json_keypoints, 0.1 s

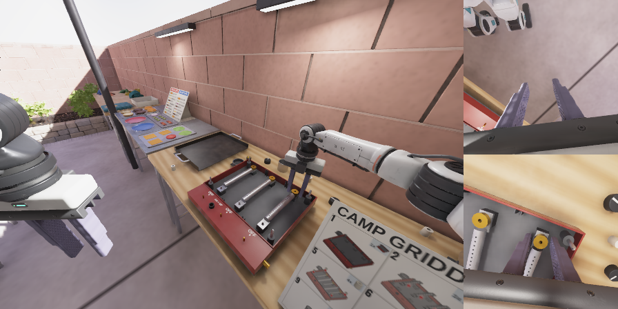R 618 -281 914, 0 0 -100, -61 -79 0, 37. L 330 270 1065, 0 0 -100, 0 100 0, 47. Base. Camera 160 -3 1379, 85 -3 -52, -3 -100 0
{"right": {"points": [618.0, -281.2, 1033.9, 635.4, -258.8, 913.9, 600.3, -303.8, 914.0]}, "left": {"points": [330.0, 269.7, 1184.8, 330.4, 303.2, 1064.9, 330.4, 236.6, 1064.7]}, "base": [0.0, 0.0, 0.000]}

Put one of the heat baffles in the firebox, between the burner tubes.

{"right": {"points": [617.5, -281.7, 1047.4, 634.9, -259.3, 927.4, 599.8, -304.3, 927.5]}, "left": {"points": [329.8, 269.5, 1184.8, 330.4, 303.1, 1064.9, 330.4, 236.6, 1064.7]}}
